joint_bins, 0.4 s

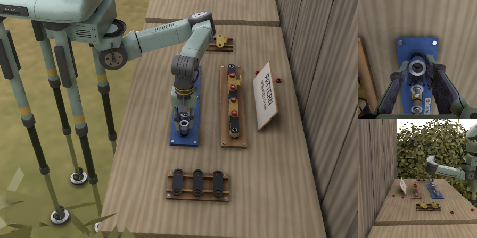R joints -27 101 74 119 73 98 -14, 559 -227 69, 0 0 -100, -99 -15 0, 31. Torso joints 618. Base. Camera 777 -1319 1125, -16 71 -68, 98 21 -1

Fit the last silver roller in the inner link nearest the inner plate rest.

128 126 132 130 132 126 129 43 128 128 128 128
